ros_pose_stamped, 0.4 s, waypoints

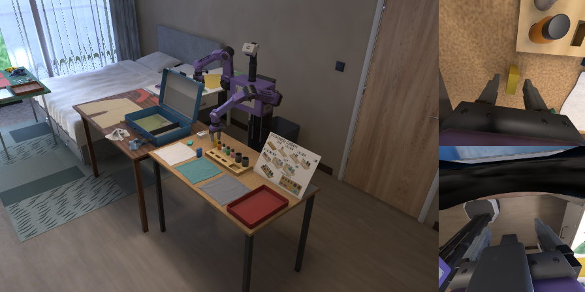R 179 -485 1111, 0 0 -100, 0 -100 0, 94. L 437 -24 884, 0 0 -100, 98 -21 0, 50. Base. Camera 2105 1611 2207, -62 -59 -51, -69 72 1
right_pose: {position: {x: 0.1793, y: -0.4847, z: 1.1115}, orientation: {x: 1.000, y: 0.000, z: 0.000, w: 0.000}}
right_gripper: {position: 0.0940}
left_pose: {position: {x: 0.4373, y: -0.0244, z: 0.8841}, orientation: {x: -0.777, y: -0.630, z: -0.001, w: 0.001}}
left_gripper: {position: 0.0497}
base: {forward: 0.0000, left: 0.0000, turn_left: 0.000}

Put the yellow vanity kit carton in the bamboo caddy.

right_pose: {position: {x: 0.1789, y: -0.4848, z: 1.1114}, orientation: {x: 1.000, y: 0.000, z: 0.000, w: 0.000}}
left_pose: {position: {x: 0.4374, y: -0.0245, z: 0.8670}, orientation: {x: -0.777, y: -0.630, z: -0.001, w: 0.001}}
base: {forward: 0.0001, left: 0.0000, turn_left: 0.000}
